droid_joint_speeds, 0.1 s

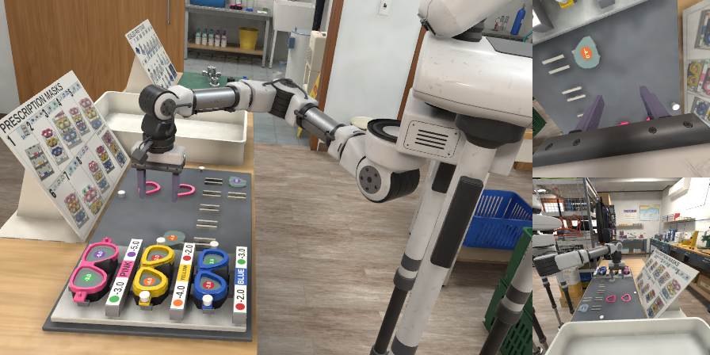R joints 37 99 -84 101 -80 94 -43, 730 125 84, 0 1 -100, 96 30 0, 64. Torso joints 594. Base. Camera 252 901 619, 25 -85 -46, -94 -33 11

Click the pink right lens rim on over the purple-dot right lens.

[0.55, -0.08, -0.04, 0.05, -0.08, -0.03, -0.37, 0.42, 0.000, 0.000, 0.000, 0.00]
